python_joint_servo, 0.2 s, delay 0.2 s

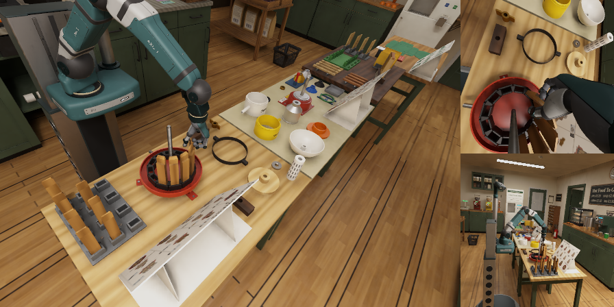R joints -17 32 98 50 -42, 515 130 963, -31 -52 -80, 41 69 -60, 6, tips 17 42 124, 23 62 91, 5 64 94. Torso joints 649. Base. Camera 989 -294 1585, -38 59 -71, 75 65 13
arm.servo_j([-0.302, 0.565, 1.711, 0.865, -0.730])
arm.gripper.move(0.006)
arm.move_thumb(0.017, 0.042, 0.124)
arm.move_index(0.023, 0.062, 0.091)
arm.move_middle(0.005, 0.064, 0.094)
torso.move(0.649)
base.move(0.000, 0.000, 0.000)

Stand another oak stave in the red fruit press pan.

arm.servo_j([-0.303, 0.524, 1.696, 0.920, -0.730])
arm.gripper.move(0.004)
arm.move_thumb(0.017, 0.045, 0.122)
arm.move_index(0.023, 0.062, 0.092)
arm.move_middle(0.005, 0.063, 0.094)
